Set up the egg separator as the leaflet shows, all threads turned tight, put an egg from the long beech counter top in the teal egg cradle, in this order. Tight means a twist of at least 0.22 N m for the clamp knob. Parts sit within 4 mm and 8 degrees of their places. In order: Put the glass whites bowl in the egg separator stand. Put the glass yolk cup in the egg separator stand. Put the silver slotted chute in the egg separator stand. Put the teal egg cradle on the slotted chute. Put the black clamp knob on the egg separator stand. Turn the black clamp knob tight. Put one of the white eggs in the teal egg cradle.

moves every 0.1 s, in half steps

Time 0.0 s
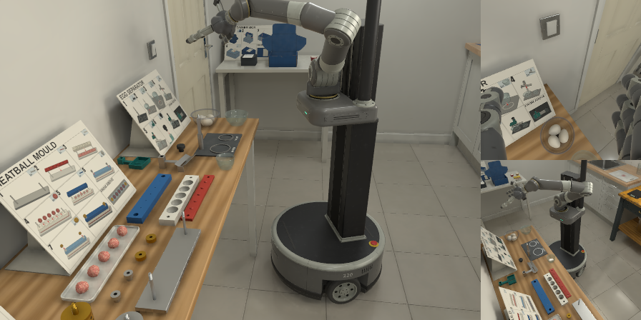C527 R460572685437550559571505571152t500408676i530590678m500590678r470590678e584554588

hold
Ri500503499r500503499
Ri500513494r500513494
Ri500520490r500520490
Ri500528483r500528483
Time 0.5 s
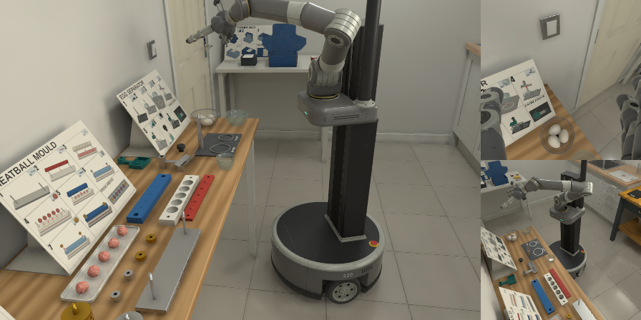C527 R460572685437550559571505571152t500408676i530605671m500590678r470605671e584554588

Ri500522485r500522485
Ri500512491r500512491
Ri500506495r500506495
Ri500503497r500503497
Rt500501500m500499500
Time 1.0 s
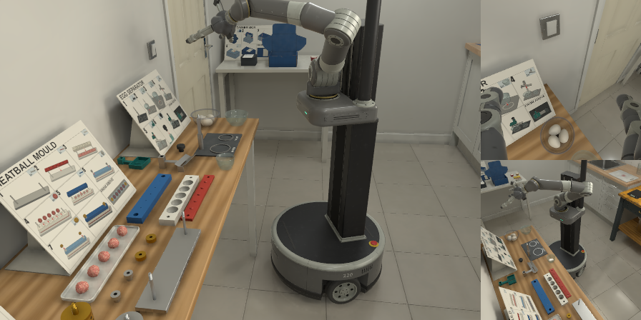C527 R460572685437550559571505571152t500407676i530623659m500590678r470623659e584554588

R504510501497500498500t500505500i500502498m500495500r500502498
R513528500495500494500
R522550501490502490500t500502501m500497501
R528568499485504486500t500509503i500500499m500486504r500500499
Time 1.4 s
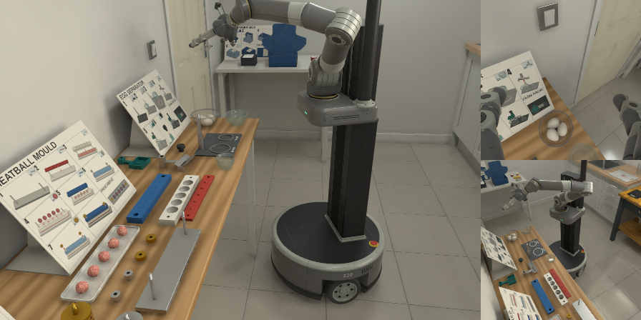C527 R463578685440555558571505570150t500412676i530622660m500585679r470622660e584553588

R534582501483504482500t500503501i500503497m500495501r500503497
R539590502482502481500t500508502i500500499m500488502r500500499e508480516
R540594500482502481500t500511502i500498502m500483502r500498502e505476519
R540594500481504478500t500496498i500505496m500508497r500505496e497474520
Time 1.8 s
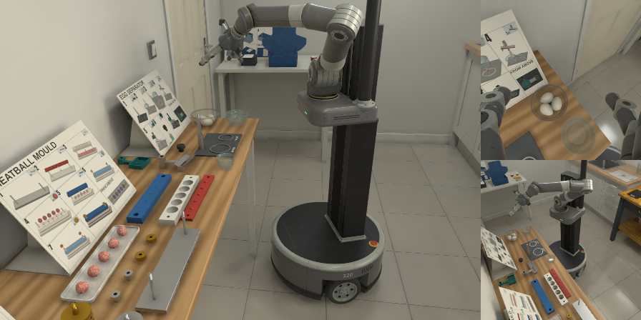C527 R472598685449570551573504568129t500419679i530617663m500572682r470617663e586550591

R540594500481504478500i500509492r500509492
R540596503480504480500i500506495m500516496r500506495
R542594502480504480500t500496498i500503497r500503497
R540594500480502480500
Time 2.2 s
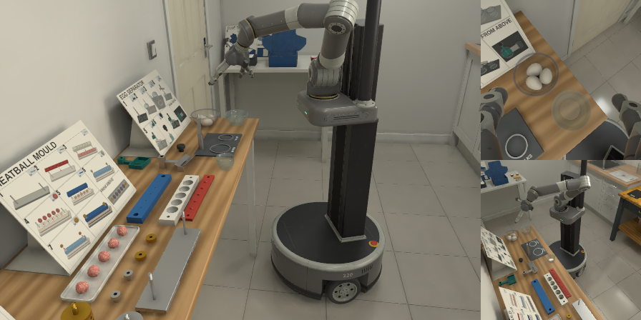C527 R481620685463583541576502565148t500413676i530624657m500584678r470624657e583544596

R537592501480502480500e467462540
R536588502482504481500e462464544
R532576501485504483500
R524564501488502489500
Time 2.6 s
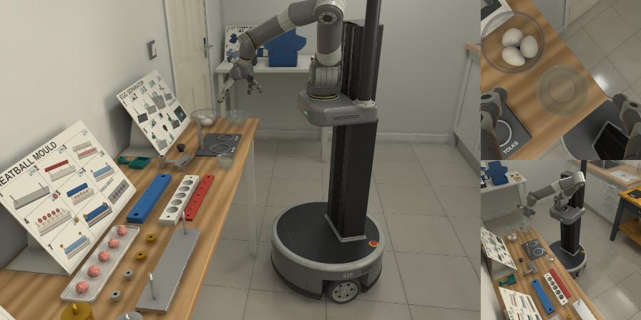C527 R489640684476592530578500563148t500413676i530625657m500584678r470625657e575538604

R512550501492500494500
R504538505
R499522504
hold
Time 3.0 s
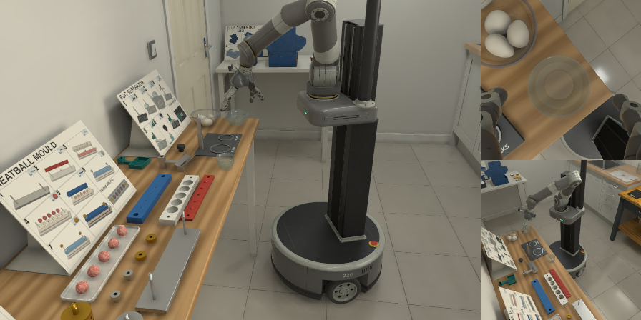C527 R491648685478594527578500563148t500413676i530625657m500584678r470625657e569536608

hold
hold
R500502500t500501500m500499500
R496516502t500510500m500491500
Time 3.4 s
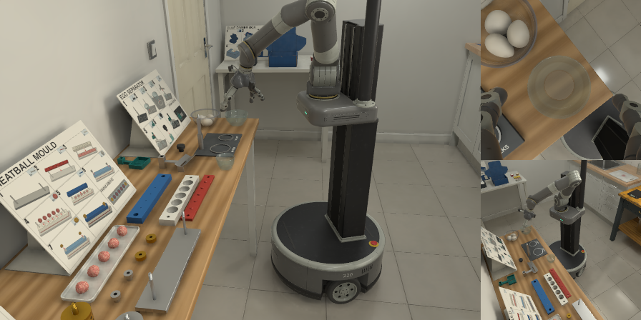C527 R491649685478594527578500563148t500413676i530625657m500584678r470625657e569536608

R494532505t500513500m500488500
R492538507m500488500
R492540507t500507500m500489500
R495538506t500505500m500488500
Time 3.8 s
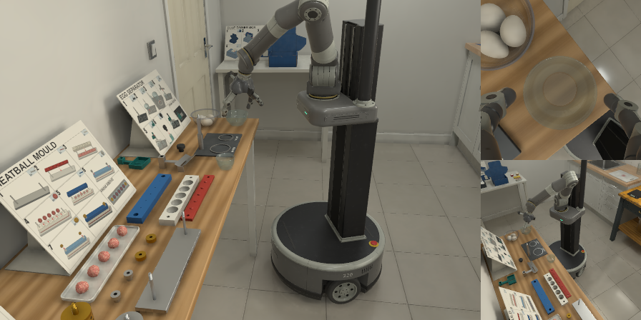C527 R489656686478594527578500563123t500425676i530625657m500572678r470625657e561536611

R496534505t500505500m500488500
R498528503500500500500t500507500m500488500
R498522503t500508500m500502500
Rt500499500m500497500
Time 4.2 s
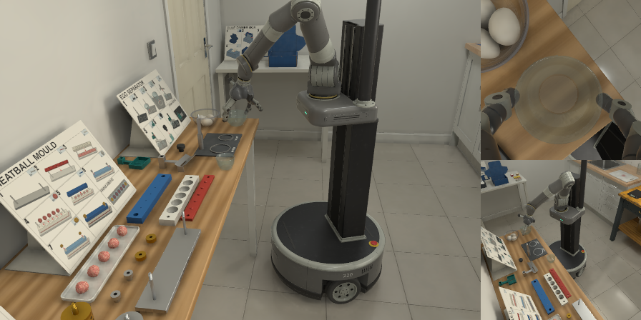C527 R488663687479594527578500563107t500430676i530625657m500560678r470625657e556536613

R500502500t500502501i500495504m500490500r500495504
Rt500506501i500493506m500481500r500493506
R500500500t500510501i500493506m500482500r500493506
Rt500515501i500492506m500480499r500492506
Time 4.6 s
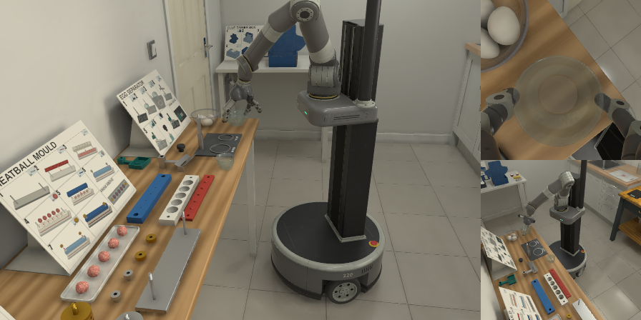C527 R488664687479594527578500563104t500430676i530619662m500558678r470619662e555536613

Rt500516500i500492506r500492506
R500496500t500515500i500492506r500492506
R501482498t500513501i500492505m500479499r500492505
R505462494i500492505m500477499r500492505
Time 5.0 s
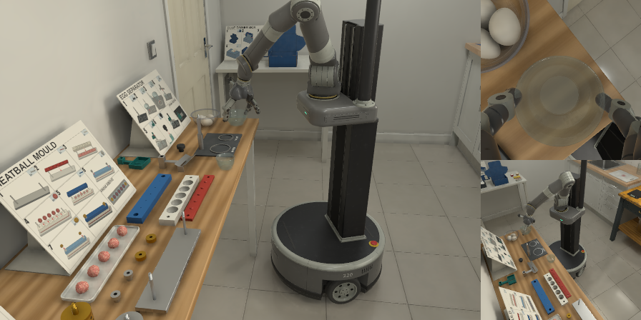C527 R488662687479594527578500563103t500433676i530610669m500560678r470610669e557536613

R513442482498496499500t500511501i500492505r500492505
R521430469498488499500i500492505m500478498r500492505
R531440453498478496500i500493504r500493504e590500471
R539454439499470494500e590520455
